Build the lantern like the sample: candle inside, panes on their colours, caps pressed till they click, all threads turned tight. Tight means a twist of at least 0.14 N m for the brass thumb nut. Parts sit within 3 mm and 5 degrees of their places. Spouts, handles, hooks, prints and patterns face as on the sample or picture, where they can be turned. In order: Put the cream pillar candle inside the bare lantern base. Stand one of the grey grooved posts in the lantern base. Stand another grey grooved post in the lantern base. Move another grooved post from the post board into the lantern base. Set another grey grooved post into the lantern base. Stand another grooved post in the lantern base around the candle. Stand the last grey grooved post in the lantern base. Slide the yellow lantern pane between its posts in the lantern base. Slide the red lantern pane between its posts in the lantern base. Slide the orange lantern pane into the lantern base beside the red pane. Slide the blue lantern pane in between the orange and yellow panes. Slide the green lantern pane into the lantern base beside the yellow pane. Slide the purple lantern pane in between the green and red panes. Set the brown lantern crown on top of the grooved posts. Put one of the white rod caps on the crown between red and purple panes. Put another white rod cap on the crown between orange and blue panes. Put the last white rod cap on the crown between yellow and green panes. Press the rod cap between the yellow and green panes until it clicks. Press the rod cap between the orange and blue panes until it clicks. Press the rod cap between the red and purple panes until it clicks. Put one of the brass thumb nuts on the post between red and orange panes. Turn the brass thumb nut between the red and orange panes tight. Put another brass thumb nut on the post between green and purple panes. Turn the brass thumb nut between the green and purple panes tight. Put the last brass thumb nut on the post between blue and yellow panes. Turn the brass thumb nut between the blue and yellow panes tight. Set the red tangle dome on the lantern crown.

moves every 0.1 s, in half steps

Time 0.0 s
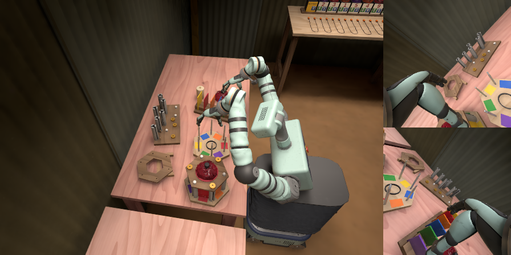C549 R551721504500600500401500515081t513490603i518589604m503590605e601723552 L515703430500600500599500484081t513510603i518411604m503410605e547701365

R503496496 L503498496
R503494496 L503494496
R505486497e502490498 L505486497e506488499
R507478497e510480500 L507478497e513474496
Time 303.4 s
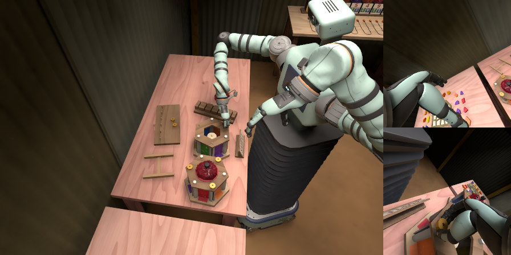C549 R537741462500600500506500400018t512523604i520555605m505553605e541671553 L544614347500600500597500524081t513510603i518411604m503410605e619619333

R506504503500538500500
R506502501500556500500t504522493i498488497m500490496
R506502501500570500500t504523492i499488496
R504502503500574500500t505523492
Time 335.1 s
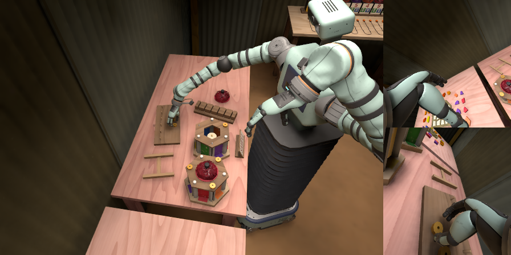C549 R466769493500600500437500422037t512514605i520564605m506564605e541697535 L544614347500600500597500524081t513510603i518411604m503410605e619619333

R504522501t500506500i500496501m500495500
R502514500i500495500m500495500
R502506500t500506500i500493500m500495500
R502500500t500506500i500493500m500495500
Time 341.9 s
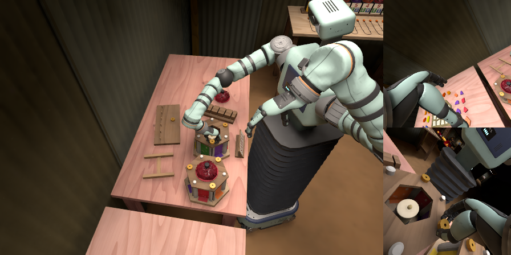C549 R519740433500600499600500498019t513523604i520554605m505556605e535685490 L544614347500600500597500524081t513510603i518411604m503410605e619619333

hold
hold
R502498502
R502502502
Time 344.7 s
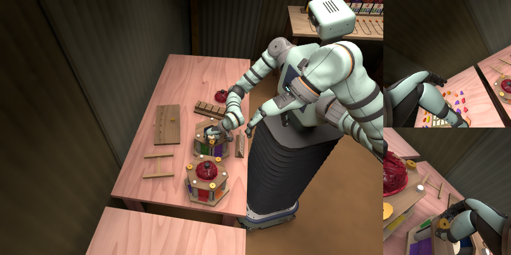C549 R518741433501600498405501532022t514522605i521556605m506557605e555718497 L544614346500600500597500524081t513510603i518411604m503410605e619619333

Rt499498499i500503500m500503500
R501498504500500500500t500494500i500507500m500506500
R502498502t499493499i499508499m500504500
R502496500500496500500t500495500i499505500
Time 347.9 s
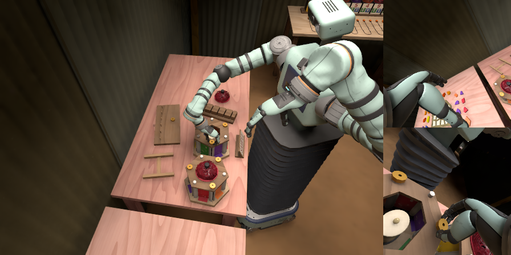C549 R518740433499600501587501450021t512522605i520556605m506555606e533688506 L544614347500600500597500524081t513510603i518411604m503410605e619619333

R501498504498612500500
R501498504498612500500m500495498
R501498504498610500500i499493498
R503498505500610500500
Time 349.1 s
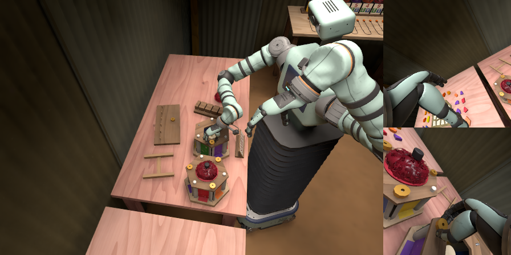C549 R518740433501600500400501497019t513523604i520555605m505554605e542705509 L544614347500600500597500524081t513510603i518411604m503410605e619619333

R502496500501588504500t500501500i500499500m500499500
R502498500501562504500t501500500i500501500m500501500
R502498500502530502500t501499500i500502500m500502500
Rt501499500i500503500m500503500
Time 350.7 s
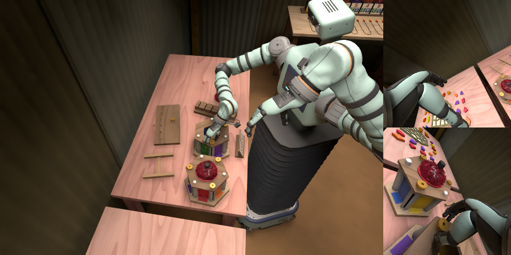C549 R518741433500600501422501437035t513515605i520563605m505563605e538696522 L544614347500600500597500524081t513510603i518411604m503410605e619619333

R500496502498396498500
R500496502498396498500
R500494502496398499500
R498494500496398499500
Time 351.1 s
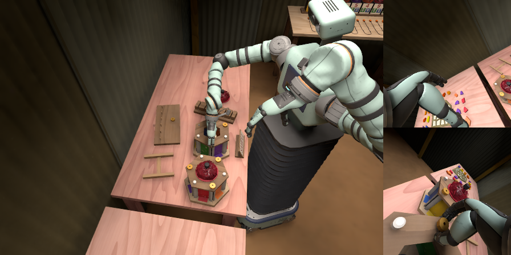C549 R518741433499600501489501401035t513515605i520563605m505563605e534686527 L544614347500600500597500524081t513510603i518411604m503410605e619619333

R498494500498396498500
R502496500498396498500
R504496499498396500500
R504496499500396500500
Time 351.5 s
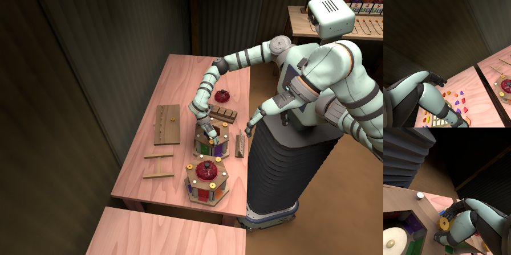C549 R518741433500600500562500422035t513515605i520563605m505563605e533687514 L544614347500600500597500524081t513510603i518411604m503410605e619619333

R504496501500398500500t500503500i500498500m500499500
R504496503500398500500t500506500i500494500m500496500
R504496503502398502500
R502496502502414502500t500505500i500494500m500496500
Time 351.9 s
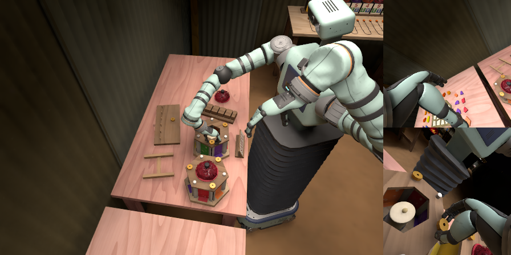C549 R518740433500600499599499487027t513520605i520559606m505560605e534684492 L544614347500600500597500524081t513510603i518411604m503410605e619619333

R502496502502438502500t500505500i500494500m500496500
R503498505502482502500t500505500i500499500m500496500
R501498504502528500500t500502500m500496500
R501498506502568500500t500499499m500495500
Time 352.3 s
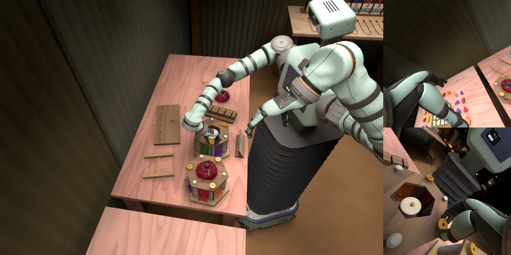C549 R518740433500600500600500503022t513522605i521557606m505557605e536683487 L544614346500600500597500524081t513510603i518411604m503410605e619619333

R501498506500594500500t501504499i499495499m500499500
R501498504500608500500t501509498i499493499m500498499e485518611
R501498504500610500500t502513497i499492498m500495498
R502498502498610500500
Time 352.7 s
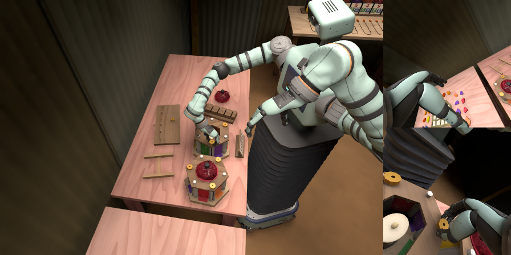C549 R518740433500600501581501442020t512524604i520556606m506557606e532686509 L544614347500600500597500524081t513510603i518411604m503410605e619619333

R500498502498612502500m500495498
R499498504500612502500
R501498504500610500500
R502498502498608500500e506496534
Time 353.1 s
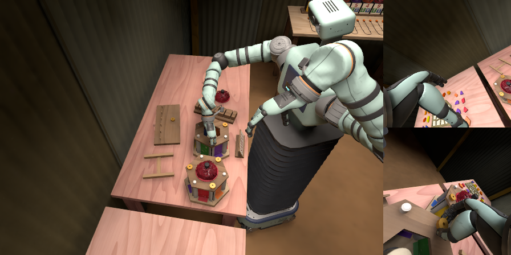C549 R518741433499600502511502401019t513525604i521556606m506556605e533684525 L545614347500600500597500524081t513510603i518411604m503410605e619619333

R502500502498610500500
R502498502498610502500
R502498502497610504500
R500498500497612504500
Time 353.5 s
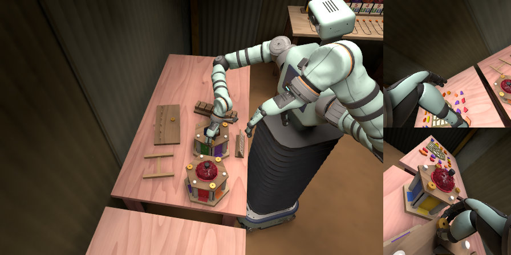C549 R518741433501600501428501431019t513524604i521556606m506556605e535691524 L544614347500600500597500524081t513510603i518411604m503410605e619619333

R500496502500612502500
R500498502502610502500
R500498502502608502500t501509498i499494499
R500496502502594502500t500504499i499498500m500499500e524528417
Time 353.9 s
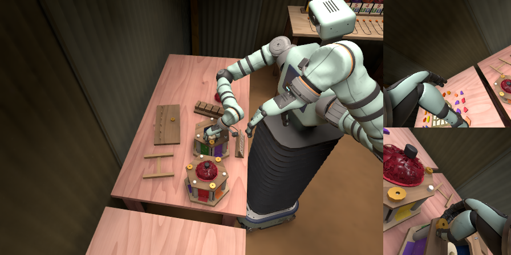C549 R518740433501600500400501507019t513523605i521555605m506555605e539701507 L544614346500600500597500524081t513510603i518411604m503410605e619619333

R500496502502576502500t500501500i500501500m500501500
R500498502500546502500t501500500i500502500m500502500
R502498502t501500500i500503500m500503500e507508483
Rt502499500i500504500m500503500
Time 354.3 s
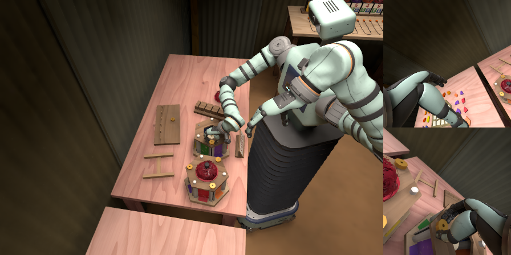C549 R518740433500600500409500542023t511521605i521556606m506556605e542703498 L544614347500600500597500524081t513510603i518411604m503410605e619619333

Rt502497500i500505500m500505500
Rt501494499i500506499m500505500
R502498502500498500500t501494499
R502498502500488500500t500497500i500502500
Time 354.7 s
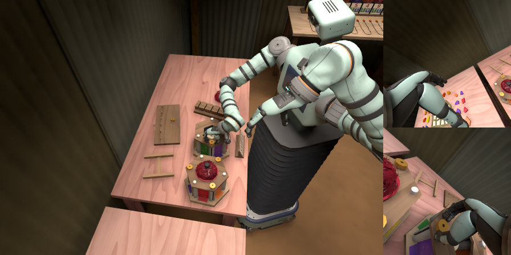C549 R518741433500600500409500542034t513516604i521563605m506562605e542703498 L544614347500600500597500524081t513510603i518411604m503410605e619619333

R504496503500472500500
R504496503500444500500
R501498504500418498500t500501500
R499498504500404500500e473460580
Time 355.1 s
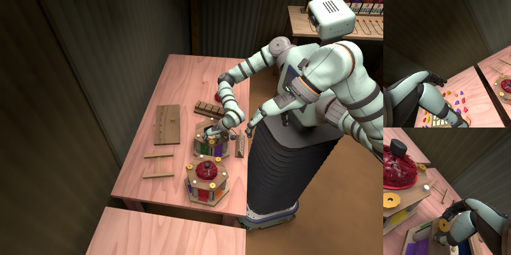C549 R518741433500600501400500504035t513515605i521563605m506563605e540701507 L544614346500600500597500524081t513510603i518411604m503410605e619619333

R499496504498398500500
R502496502498396498500
R502496502498396498500
R502496502498396500500
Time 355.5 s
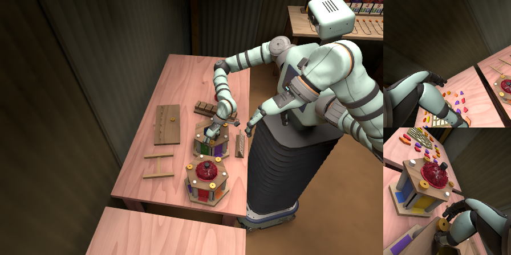C549 R518741433500600501426501433035t513515605i521563605m506563605e536692523 L544614347500600500597500524081t513510603i518411604m503410605e619619333

R502496502498396500500
R502496502498398498500
R500496502498398498500
R498494502498398498500
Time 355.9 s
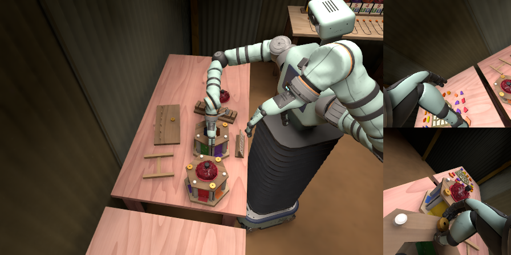C549 R518741433499600501495501400035t513515605i521563605m506563605e533683526 L544614347500600500597500524081t513510603i518411604m503410605e619619333

R500494500498398498500
R502494498498396498500
R502496498498396500500
R502496500498396500500
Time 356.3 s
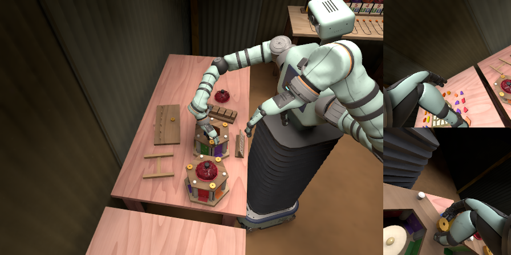C549 R518741433500600500567500425035t513515605i521563605m506563605e532685513 L544614347500600500597500524081t513510603i518411604m503410605e619619333

R502496502500398500500t500503500i499496500m500497500
R504496503502398500500t500505500i499495500m500496500
R504498503502402502500i500495500m500496500
R502498502502420502500t500505500i500495500m500496500
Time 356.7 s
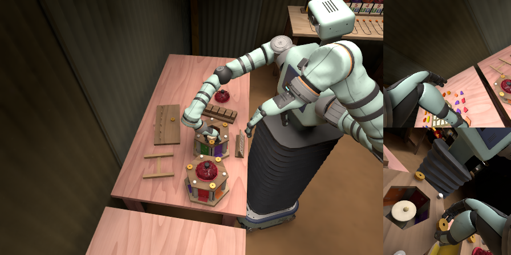C549 R518741433501600499599499483029t513518605i520560605m506560605e534683491 L544614347500600500597500524081t513510603i518411604m503410605e619619333

R502496502502448502500t500504500i500495500m500496500
R501496504502496502500t500504500i500495500m500496500
R501498506502542502500t499505500i500500499m500496501
R501498506502578500500t500501499i500498499m499500500
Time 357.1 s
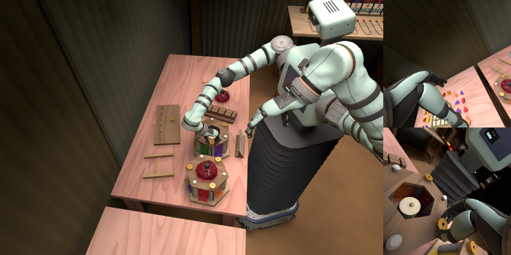C549 R518740433500600500600500499022t512522605i520556606m506556605e535683488 L545614346500600500597500524081t513510603i518411604m503410605e619619333

R501498506500600500500t501505499i499496499m499498499e479512600
R501498504500608500500t502509498i499494499m499496498
R501498504500610500500t502511498i499493499m500494498
R502498502500612500500m500494498
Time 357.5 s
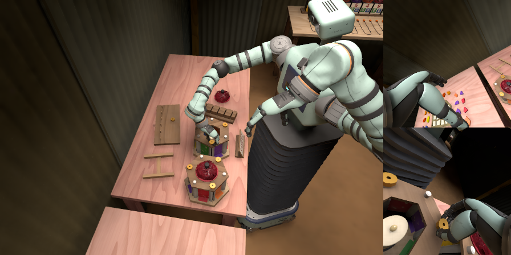C549 R518740433500600501571501429020t513524604i520556605m505556605e532685511 L544614347500600500597500524081t513510603i518411604m503410605e619619333

R500498502498612500500i499493498
R499500504498608502500t501510497m500494498
R501500504500606502500
R504500503498604500500e509510528
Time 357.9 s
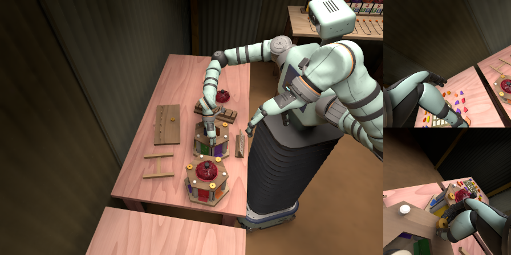C549 R518741433499600502497502400019t513524604i520555605m505556605e532681525 L545614347500600500597500524081t513510603i518411604m503410605e619619333

R502498502498604500500
R500498502498608502500e516552489
R502498502497610504500
R502498502498612502500
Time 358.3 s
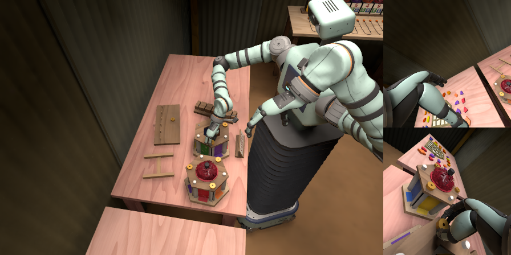C549 R518741433501600501434502425019t513523604i520555605m505555605e535691523 L544614347500600500597500524081t513510603i518411604m503410605e619619333

R500498502500612502500
R500498502502612502500
R500496502502610502500t501508498i499495499m500496498e521538408
R501496504501594504500t500504500i500498500m500499500
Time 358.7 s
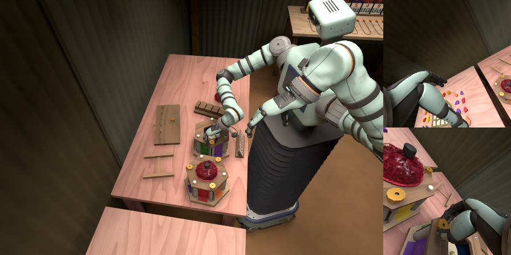C549 R518741433502600500400502509019t513523604i520554605m505555605e539700506 L544614346500600500597500524081t513510603i518411604m503410605e619619333

R501496504501572504500t500501500i500501500m500501500
R500496502500542502500t500499500i500502500m500502500e518512461
R502498502500516502500i500503500m500502500
Rt501499499i500503500m500503500
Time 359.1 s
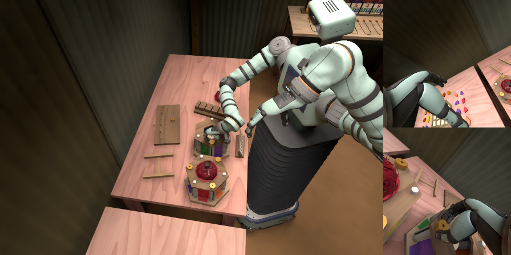C549 R518740433500600500410500543024t512520605i520556605m506557605e542703498 L544614347500600500597500524081t513510603i518411604m503410605e619619333

R502498502t501496499i500506500m500505500
Rt500494500i500506500m500506500
R502496502500494500500t500495500m500504500
R502498502500484500500t500498500
